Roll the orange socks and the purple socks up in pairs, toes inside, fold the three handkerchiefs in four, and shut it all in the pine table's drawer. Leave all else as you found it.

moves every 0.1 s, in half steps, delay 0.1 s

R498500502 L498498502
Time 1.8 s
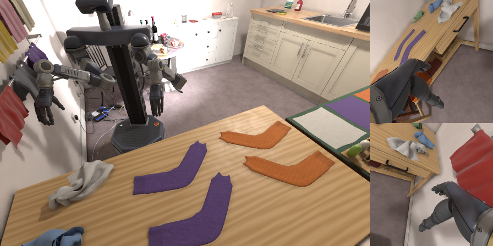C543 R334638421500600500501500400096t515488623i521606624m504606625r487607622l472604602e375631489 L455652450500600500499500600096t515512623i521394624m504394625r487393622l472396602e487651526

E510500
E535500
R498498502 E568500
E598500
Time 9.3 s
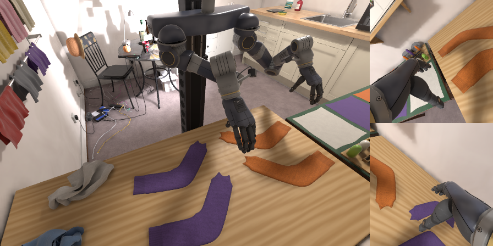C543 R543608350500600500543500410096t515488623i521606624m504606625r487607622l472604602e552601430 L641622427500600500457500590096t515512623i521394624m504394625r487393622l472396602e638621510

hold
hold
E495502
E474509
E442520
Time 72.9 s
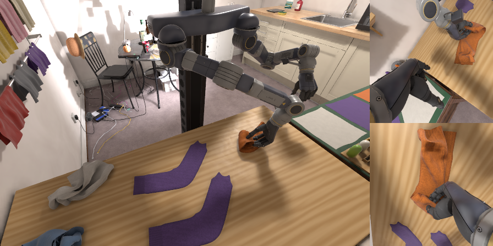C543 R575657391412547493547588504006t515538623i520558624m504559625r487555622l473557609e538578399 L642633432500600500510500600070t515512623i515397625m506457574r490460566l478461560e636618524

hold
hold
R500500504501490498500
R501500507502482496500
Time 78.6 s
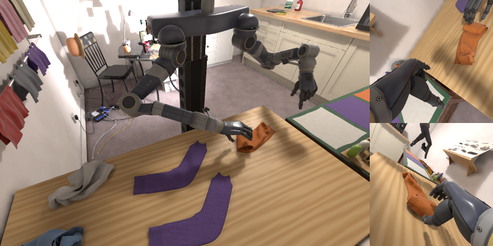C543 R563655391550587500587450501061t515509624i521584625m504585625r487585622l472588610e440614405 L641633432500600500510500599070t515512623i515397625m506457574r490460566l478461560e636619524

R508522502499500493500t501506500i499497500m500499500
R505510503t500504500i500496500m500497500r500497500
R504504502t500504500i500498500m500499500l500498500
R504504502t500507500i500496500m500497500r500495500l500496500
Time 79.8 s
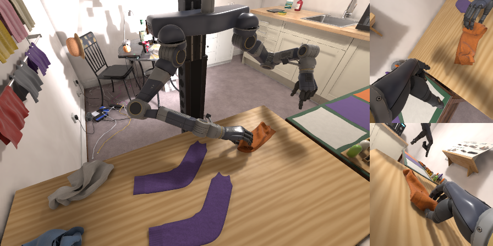C543 R567662391554584500584446501031t516528623i521572625m504576625r487573622l473575610e444624411 L641633432500600500510500599070t515512623i515397625m506457574r490460566l478461560e635618524

R502500501t500505499i500495499m500496499r500496500l500496500
R502500501t500505499m500496499r500496500l500496500
R501502503i500496500r500496500l500496500
Rt500503500m500497500
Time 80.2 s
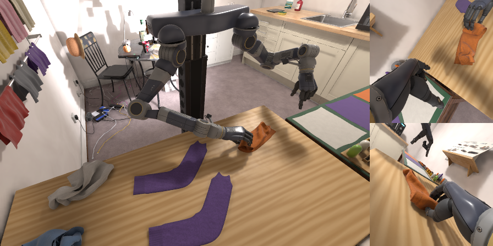C543 R568662391554584500584446501021t516532622i521567624m504571624r487568622l473570610e445624410 L641633432500600500510500599070t515512623i515397625m506457574r490460566l478461560e635618524

Rt500503500i500497500r500498500l500498500
Rt500504499i500496499m500497500r500498500l500498500
Rt500504499m500497500r500497500l500497500
R500500500t500504499i500496499
Rm500498500r500498500
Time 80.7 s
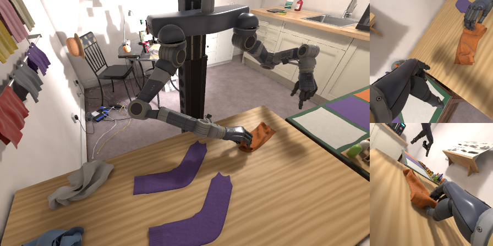C543 R568662391554584500584446501015t516535622i521564624m504567624r487564622l473566610e445625411 L641633432500600500510500599070t515512623i515397625m506457574r490460566l478461560e635618524

Rt500504499r500498500l500499500
Ri499496500m500498500l500498500
hold
Rt500504499r500499500
Rt500505499i500495499m500498500r500498500l500499500
hold
Rt500506499l500499500
Rm500498500r500498500l500499500
Rl500498500
Rt500507498i500494498m500497499
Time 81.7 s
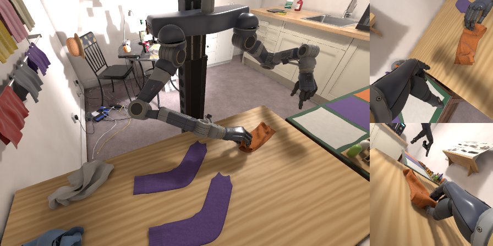C543 R568662391554584500584446501012t516536623i521562625m504564625r487560622l472561610e445625411 L641633432500600500510500599070t515512623i515397625m506457574r490460566l478461560e635618524

Rr501498499
hold
R497498501
R485496495500500504500r500499500
R475494488501500507500
R471494486500500509500
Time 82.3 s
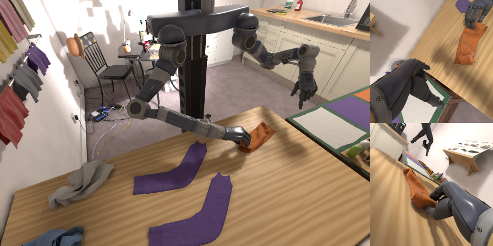C543 R566662390553585500585447501011t516536623i521562625m504563624r488559622l472560610e445623410 L641633432500600500510500599070t515512623i515397625m506457574r490460566l478461560e635618524

R473492487500500509500
R479490489500500509500e487464478
R482490491500500509500e491460473
R487490496500500509500
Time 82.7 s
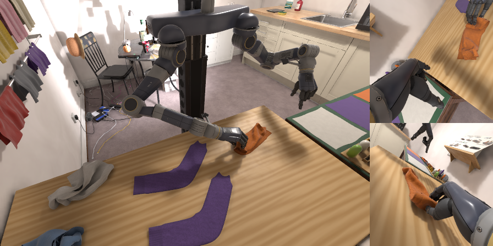C543 R561660387547588500588453500011t516536623i521561625m504563624r488559622l472560610e441617406 L641633432500600500510500599070t515512623i515397625m506457574r490460566l478461560e635618524

R494490499499498511500
R499490502497494519500
R504488502497490528500
R508484502496490531500
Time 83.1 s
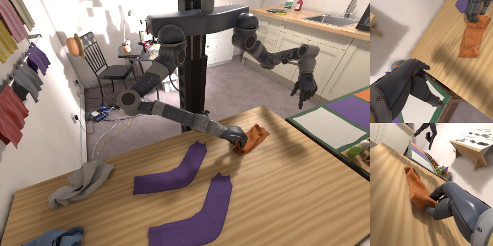C543 R559659386536593501593464503011t516536623i521561625m504563624r488559622l472560610e442605398 L641632432500600500510500599070t515512623i515397625m506457574r490460566l478461560e636618524

R510482503496490531500
R511484505497488532500e567418451
R513484506497488532500e571424460
R513486506496488531500e573440469
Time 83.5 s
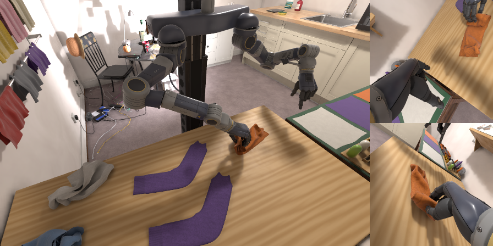C543 R561656387512599501599488512011t516536623i521561625m504563624r488559622l472560610e454585384 L641633432500600500510500599070t515512623i515397625m506457574r490460566l478461560e635618524

R513488506496488531500
R512492508493488532500
R513492509491486531500
R517494511489484530500
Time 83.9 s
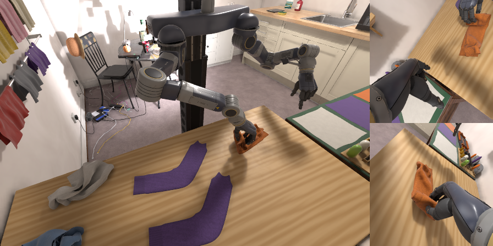C543 R563654388487599496597513522011t516536623i521561625m504562624r488559622l472560610e470573378 L641633432500600500510500599070t515512623i515397625m506457574r490460566l478461560e636618524

R519496512489484530500
R519496512489486530500e588474503
R519496512489486530500e585476509
R519498512489484530500e585486513
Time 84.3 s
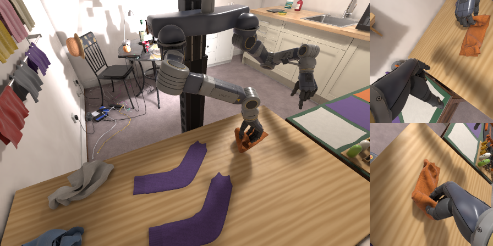C543 R567652389465593486588537530011t516536623i521561625m504562624r488559622l472560610e489567377 L642633432500600500510500599070t515512623i515397625m506457574r490460566l478461560e636618524

R519500512489484530500e585496518
R518502513488486530500e582496523
R516506512486488529500e584502528
R516508512484490528500e580504533
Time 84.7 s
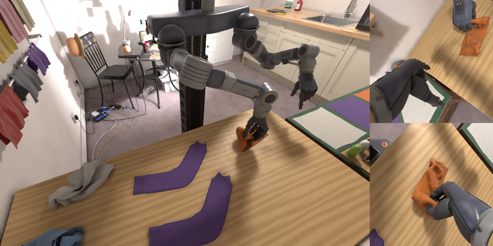C543 R571653391447581474573559535011t516536623i521561625m504562624r488559622l472560610e507565381 L642633432500600500510500599070t515512623i515397625m506457574r490460566l478461560e635618524

R516510512484488528500e580512537
R518512513484488528500e577516543
R516514512482488527500e577522547
R516514512483488525500e572528549
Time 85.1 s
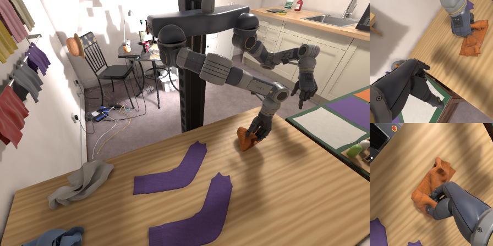C543 R574654393434564460555577532011t516536623i521561625m504562624r488559622l472560610e525567389 L642633432500600500510500600070t515512623i515397625m506457574r490460566l478461560e636618524

R514512512486490524500e562526551
R511512510490494515500
R510510507
R504506504
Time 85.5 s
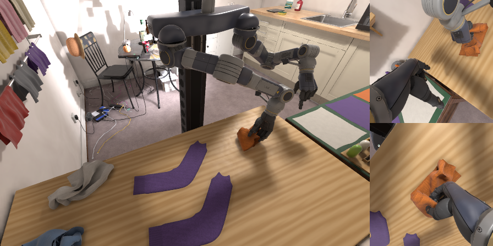C543 R578657395428550451541587528011t516536623i521561624m504562624r488559622l472560610e538572399 L642633432500600500510500600070t515512623i515397625m506457574r490460566l478461560e636619524

hold
hold
hold
hold
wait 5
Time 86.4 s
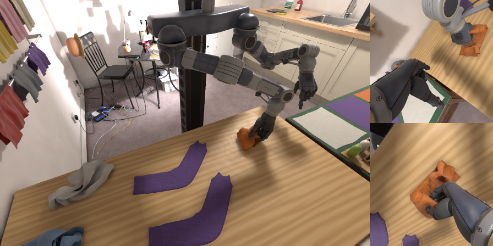C543 R578658395429550451542586528011t516536623i521561624m504562624r488559622l472560610e539573399 L642633432500600500510500599070t515512623i515397625m506457574r490460566l478461560e636618524

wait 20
R497498505500498500500
R496500509
R495500511500496500500
R495500511
R496500512500498500500
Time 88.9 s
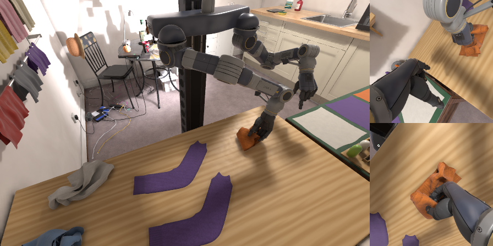C543 R578658397429550450541587529011t516536623i521561624m504562624r488559622l472560610e539572400 L642633432500600500510500599070t515512623i515397625m506457574r490460566l478461560e636618524

R496500512500498500500
hold
R496498503500498500500i500495499m500499500
Rt500504499i500497500r500501500l500501500
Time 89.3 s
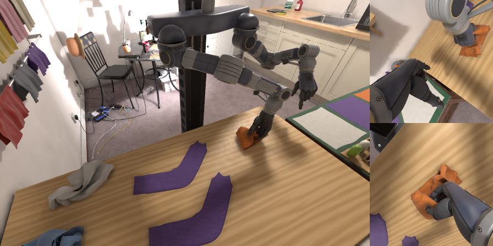C543 R578658399430550449540587529011t516536623i521561624m504562624r488559622l472560610e539572400 L642633432500600500510500599070t515512623i515397625m506457574r490460566l478461560e636618524

R497498501t500497501i500502501m500502501r500505500l500506500
R499496502t499492501i500505500m500504501r500508500l501507500
Rt499492501i500505500l500507500
R497496501t499489500i500509500m500506500r500508500l500508499
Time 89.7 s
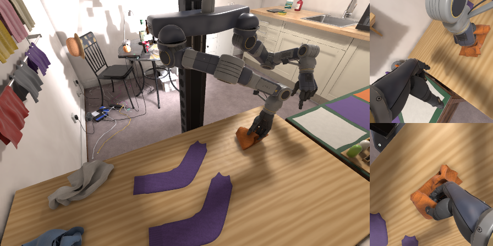C543 R578658399430550449540587530016t516532624i521563625m504564625r488563622l472565610e539572400 L642633432500600500510500599070t515512623i515397625m506457574r490460566l478461560e636618524

R497494501t500495500i500504500m500503500r500503500l500504500
R501492503504500496500t500495500i500505500m500505500r500505500l500505500
R504492504507500490500l500503500
R505492507508500488500t500497500i500503500m500504500r500504500l500504500
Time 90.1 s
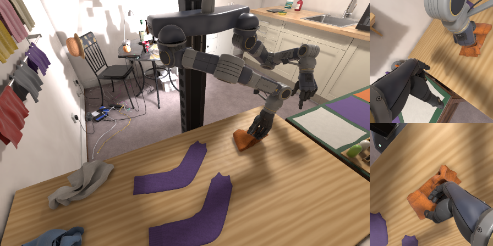C543 R578657399431552449541586531031t515524624i521570625m504569625r488570622l473572609e538571399 L642633432500600500510500599070t515512623i515397625m506457574r490460566l478461560e636618524

R508492511508500488500t500497500i500503500m500503500r500503500l500503500
R511492510508500488500t500497500m500503500r500503500l500503500
R511490510508500488500t500496500i500503500m500503500r500503500l500503500
R507488508508500488500
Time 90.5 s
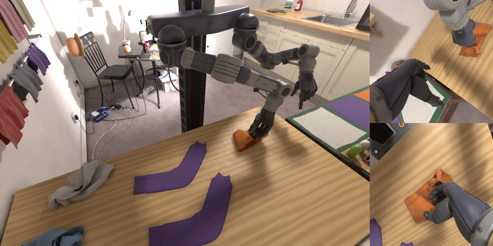C543 R581656401436560452548580536039t515520624i521574625m504574625r487574622l472576609e535570396 L641633432500600500510500599070t515512623i515397625m506457574r490460566l478461560e636618524

R502488505508500488500t501497500i500503500m500503500r500503500l500503500e486486488
R499486502512500484500t501497500i500503500m500503500r500503500l500503500
R496484500518500478500t500497500i500503500m500503500r500504500l500503500
R493482496520500474500t500497500i500503500m500503500l500503500
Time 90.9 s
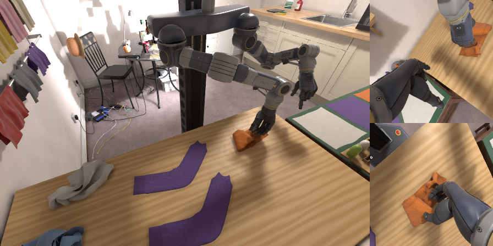C543 R582653402443570457556572542046t515517624i521577625m504577625r487578622l472580609e531567393 L642633432500600500510500599070t515512623i515397625m506457574r490460566l478461560e635618524

R491478496520502474500t500497500i500503500m500503500r500503500l500503500
R491476496520502474500t500497500i500503500m500503500r500503500l500503500e436494466
R489476495520500474500t500496500i500503500m500503500r500503500l500503500
R487474494519500476500t500496500i500503500m500503500r500503500l500503500
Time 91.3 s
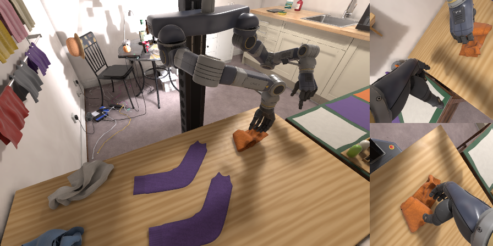C543 R582650402458585469569552550053t515513624i521581625m504581625r487581622l472584610e517566385 L641633432500600500510500599070t515512623i515397625m506457574r490460566l478461560e635618524

R486474493518500478500
R489484495512500486500
hold
hold
